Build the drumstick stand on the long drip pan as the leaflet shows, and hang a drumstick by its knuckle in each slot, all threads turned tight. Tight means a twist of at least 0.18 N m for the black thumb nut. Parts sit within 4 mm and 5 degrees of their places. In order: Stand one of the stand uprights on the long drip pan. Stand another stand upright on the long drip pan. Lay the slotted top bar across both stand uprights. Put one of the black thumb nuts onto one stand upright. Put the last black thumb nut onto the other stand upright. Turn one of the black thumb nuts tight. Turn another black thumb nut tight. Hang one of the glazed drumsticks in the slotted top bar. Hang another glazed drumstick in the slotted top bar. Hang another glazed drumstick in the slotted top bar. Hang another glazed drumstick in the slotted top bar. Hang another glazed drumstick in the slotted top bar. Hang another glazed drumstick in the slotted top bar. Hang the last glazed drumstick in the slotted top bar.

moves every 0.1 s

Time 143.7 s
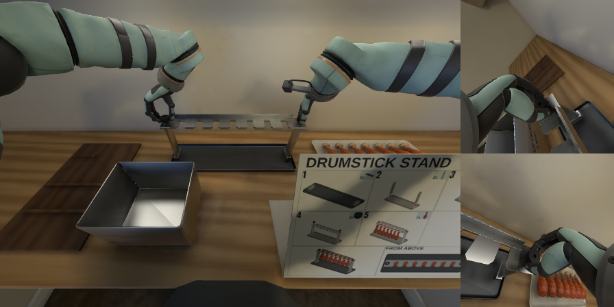C547 R555569351499600500548501588020t511523604i521555605m505555605e604518282 L448569350499600500600501501020t514478604i520445605m505445605e429511293 E500538

R497500499500547499500t503517495i498491497 L498500499500547499500t500481494i499509497m500509496
R498500499500547499500i498490497m500493497 L499500499500547500500
R499500499500547499500 L500500499499547500500m500509497
R500500499499547499500t504518495 L501500499499547499500
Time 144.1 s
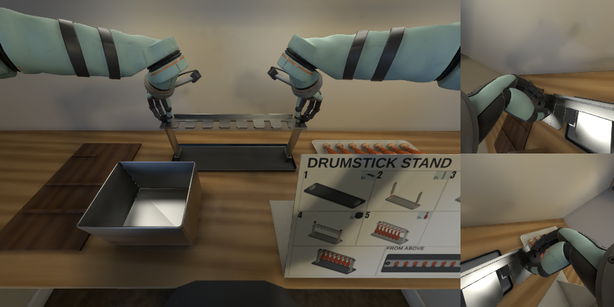C547 R555569351499600500593501536019t511523604i520555605m506555604e589514290 L448569350499600499576500436020t514477604i520445605m505445605e414509287 E500538

R500500499499548499500 L500500499500547499500
R499500499500547499500 L499500498500547499500
R499500499500544499500t503513496i499493498m499495498 L499500498500545500500t499486496i499507498m500507497
R499500499500530500500t501505499i500498499m500498499 L500500499500530500500t500495499i500502499m500502499
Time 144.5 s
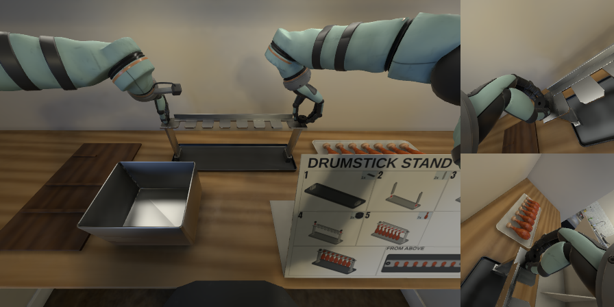C547 R555569351500600500596500471019t512523604i520555605m505555604e574515296 L449569350499600500521500402020t514477604i520445605m505445605e398513279 E500538

Rt500499500i500501500m500501500 Lt500501500i500499500m500499500
R502500499500486500500t500499500i500501500 L502500498500486499500t500501500i500499500m500499500
R503499499500465500500t500498500i500502500m500502500 L502500498500465499500t500502500i500498500m500498500
R502499498500455500500t500498500i500502500m500503500 L502500499500455500500t500502500i500498500m500498500
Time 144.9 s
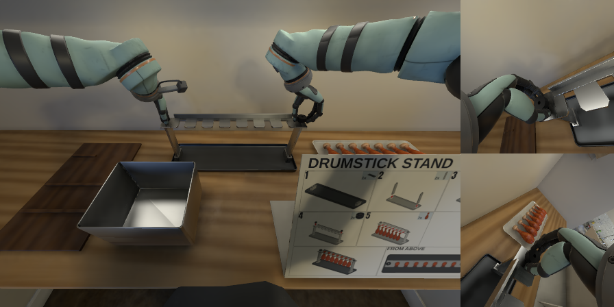C547 R555569351500600500600500500024t512521604i520558605m505556604e577514294 L448570350501600499548499413024t514480604i520443605m505443605e401513280 E500538

R501499498500453500500t500497500i500503500m500504500 L502498499500453501500t500503500i500497500m500497500
R500499499500454500500i500503500 L501498499500453501500
R500498499501454500500t500498500i500501500m500501500 L500498498500453501500i499500500
R500498498500454501500i500501500m500501501 L500499498500453501500i500500501m500498500
